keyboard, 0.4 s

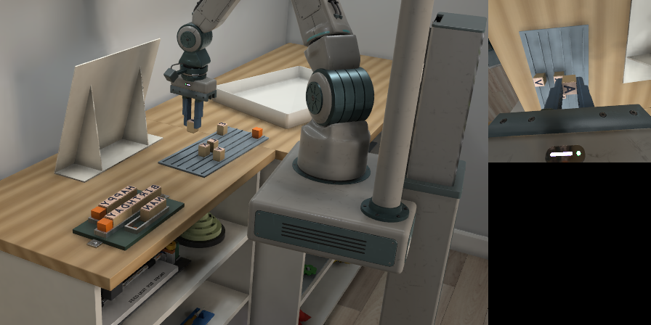R -100 605 1618, 0 100 1, -86 -1 51, 21. Base. Camera 1505, 2 40 92, 100 -5 0

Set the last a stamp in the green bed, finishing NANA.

> a22 r2 s107 q1 x10
